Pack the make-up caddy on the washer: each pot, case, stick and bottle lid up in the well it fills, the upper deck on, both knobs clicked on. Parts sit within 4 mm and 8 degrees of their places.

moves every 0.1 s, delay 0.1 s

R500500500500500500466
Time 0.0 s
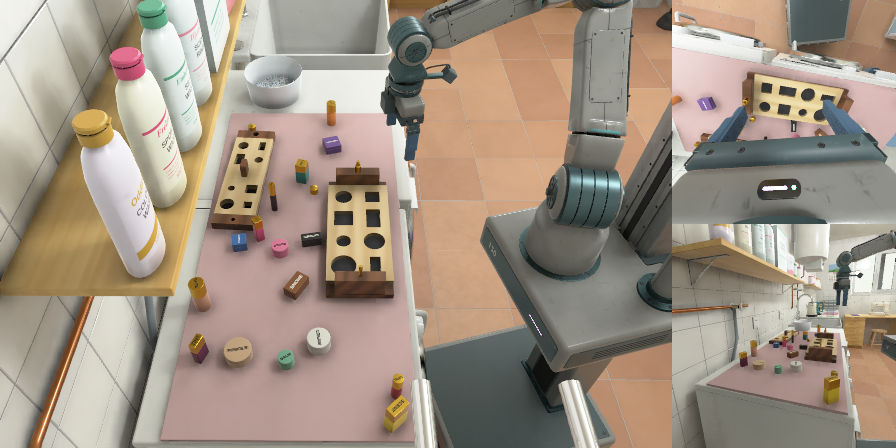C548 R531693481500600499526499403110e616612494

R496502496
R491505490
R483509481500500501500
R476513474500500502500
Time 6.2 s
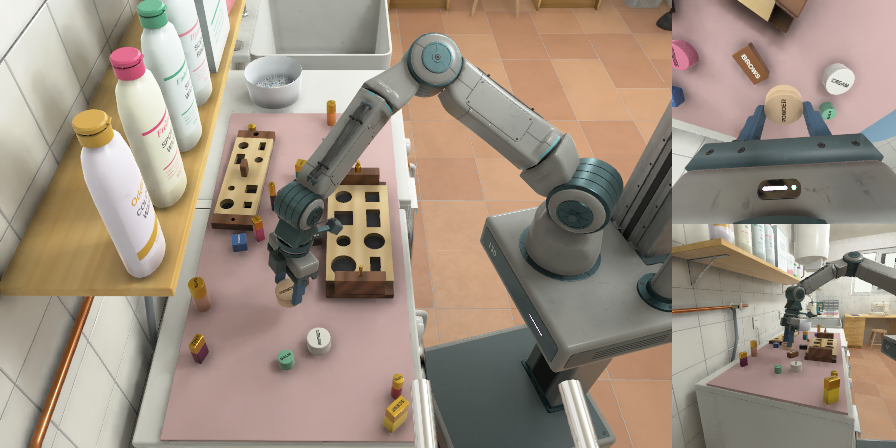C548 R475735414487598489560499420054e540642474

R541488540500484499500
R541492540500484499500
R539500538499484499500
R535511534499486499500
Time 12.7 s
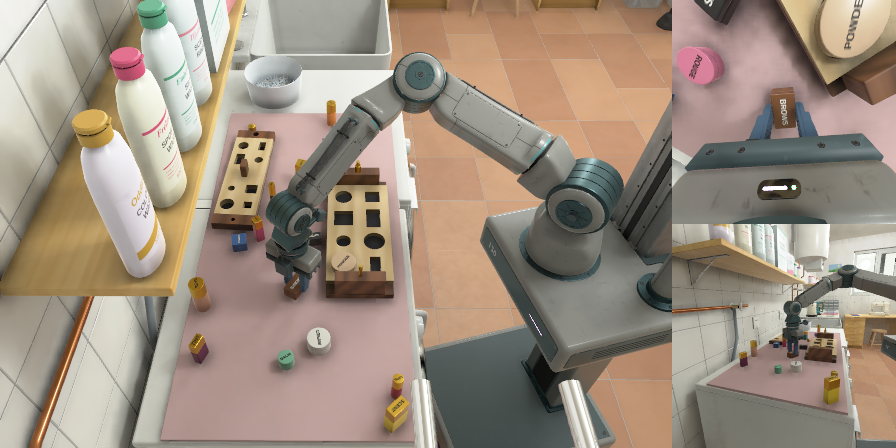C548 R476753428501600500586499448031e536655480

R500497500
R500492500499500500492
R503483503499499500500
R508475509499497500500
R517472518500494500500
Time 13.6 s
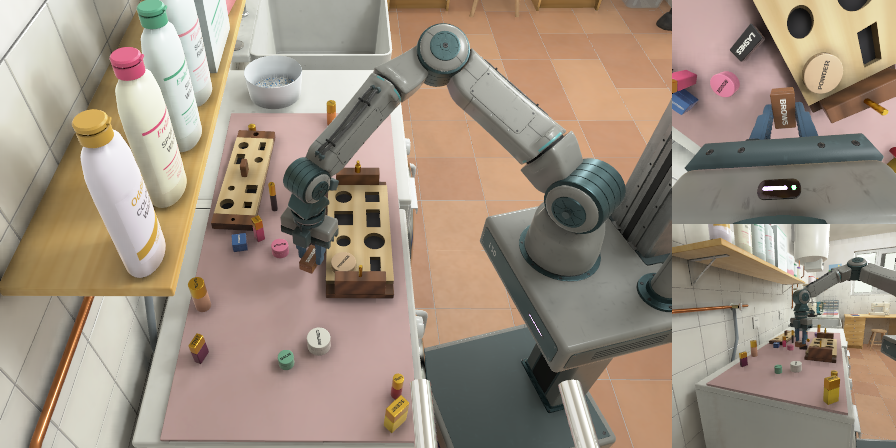C548 R486739439500600499591499460031e549645491

R540496542500485499500
R540498543500486499500
R540499543500486500500
R539500541500487500500
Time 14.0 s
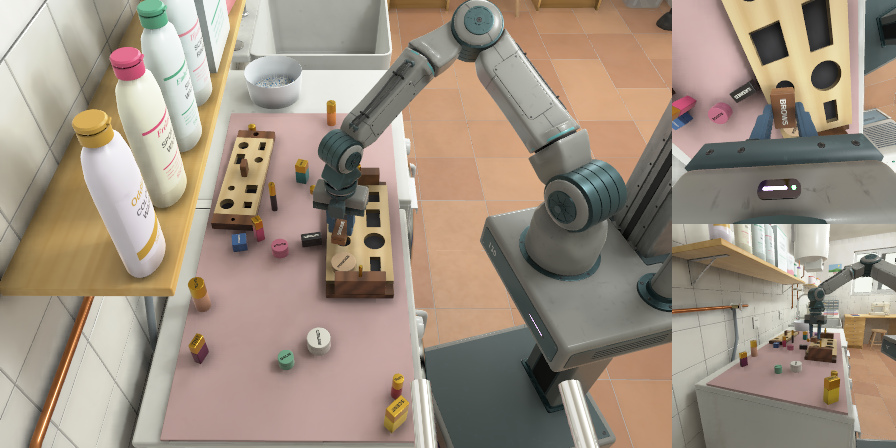C548 R502737457501600499598499479031e567640503

R536501538500487500500
R529504531500489499500
R521510521500492499500
R512513512
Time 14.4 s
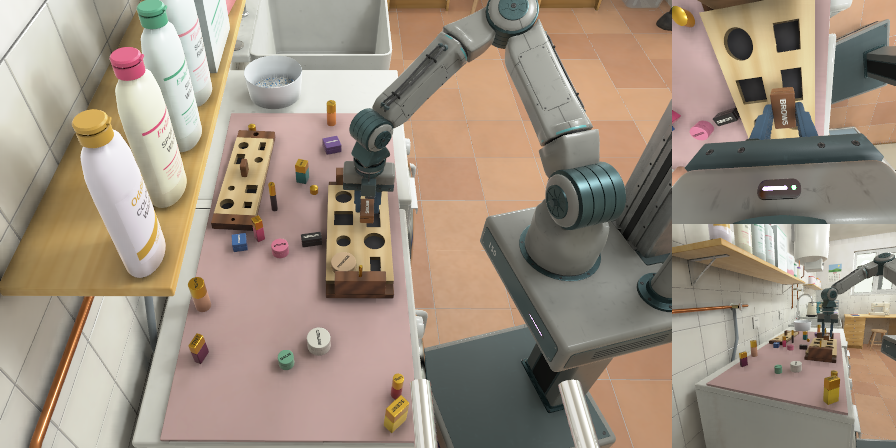C548 R516737472500600498600500497031e585639512

R505512505
R501508501
R500505500
hold
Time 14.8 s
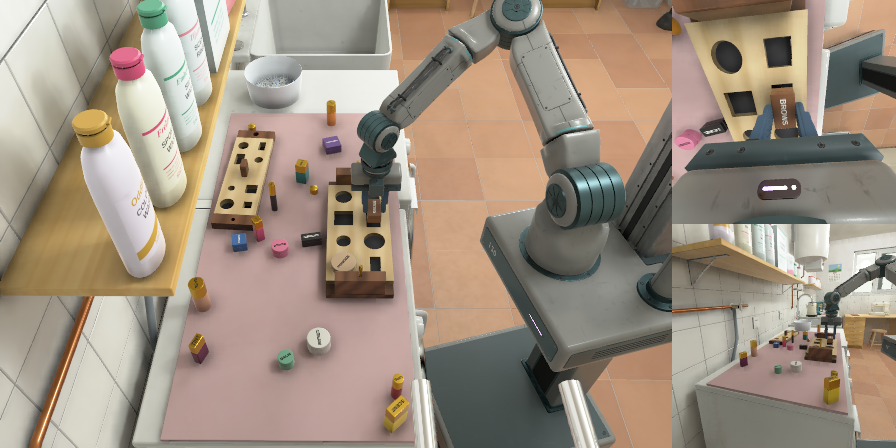C548 R519742475501600498600499500031e587641514

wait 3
R500500500
hold
hold
R500501500501499500500
R500503500502499500500
R500504499
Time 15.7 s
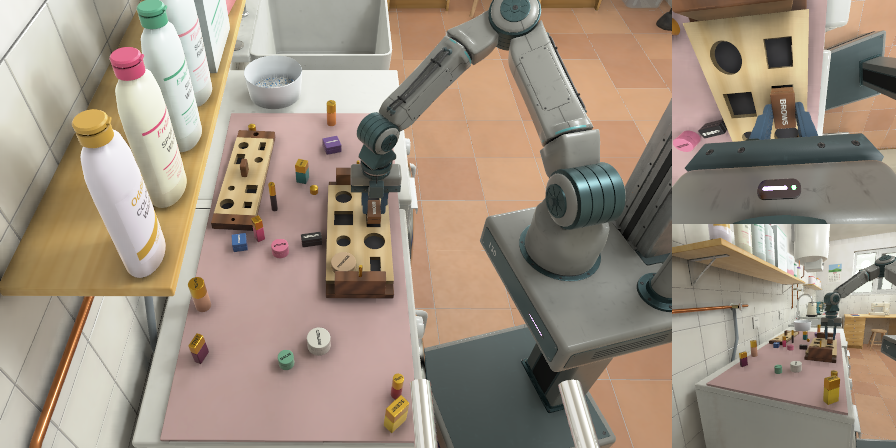C548 R519743475501600499600499501031e586641514

R500505500
R500505500
R500505500
R499505499
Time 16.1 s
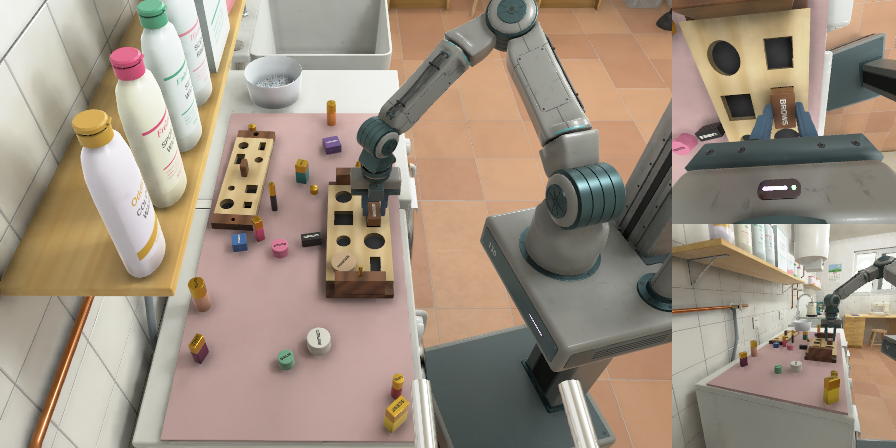C548 R519745475501600500600499501031e585642514

R500505500
R500505500
R500505500
R500504500
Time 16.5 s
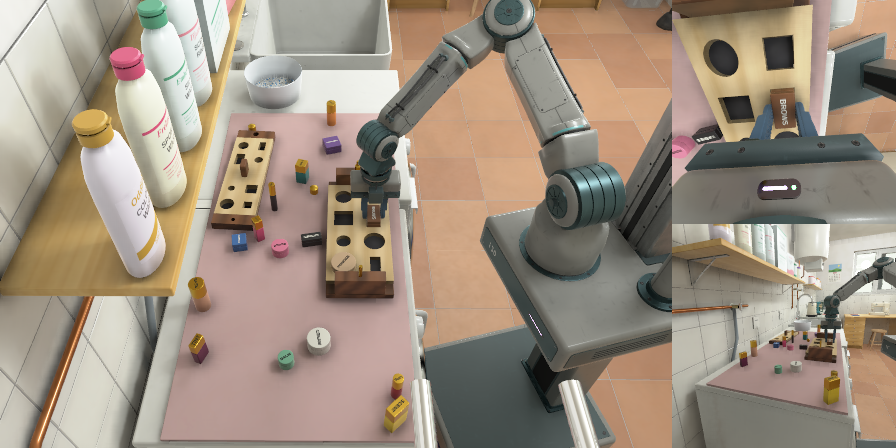C548 R519747475501600500600499501031e584643514

R500502500
hold
hold
R500501500501500500537
hold
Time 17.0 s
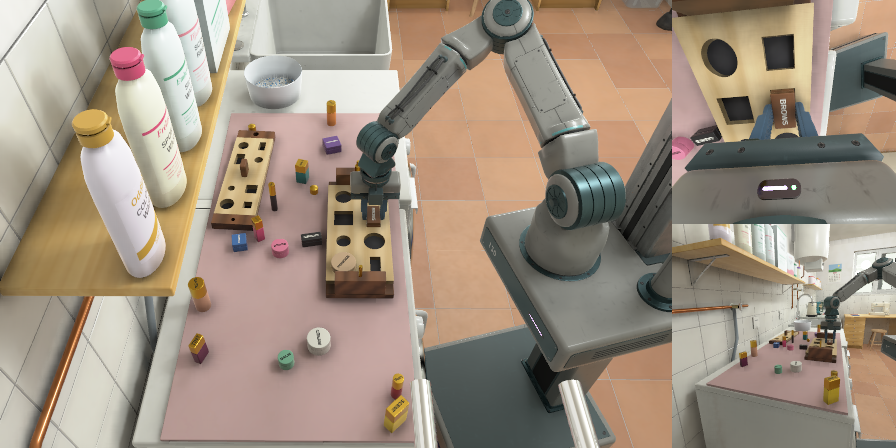C548 R519748475501600500600499501031e584643514

R500500500500500500500
hold
R500494500
R499485498
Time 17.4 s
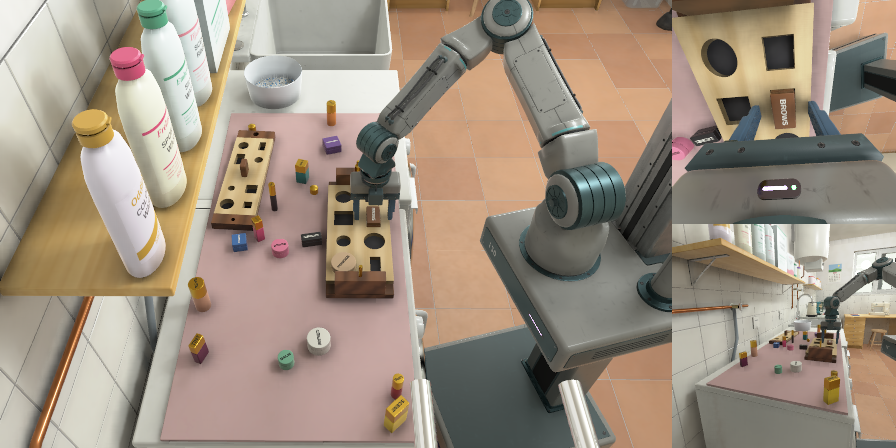C548 R519748475501600501600499501068e584643514

R497475492500503500500
R494469483499506500500
R489468471500510500500
R484473459500514500500
